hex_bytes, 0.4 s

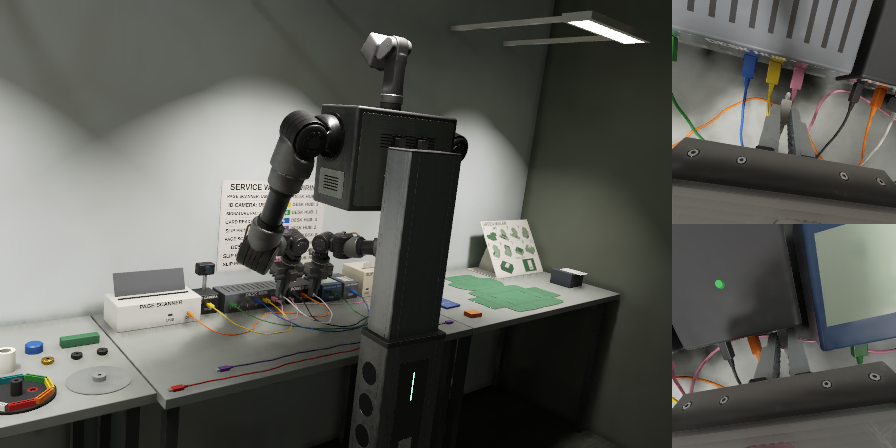R -25 631 2053, -12 98 15, 79 0 61, 11. L -136 598 1907, -19 95 25, 78 -1 62, 11. Base. Camera 1436, 2 17 98, 99 -10 0

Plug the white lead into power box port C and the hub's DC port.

81280280780080A804C3C800800800800800800FFF800800800
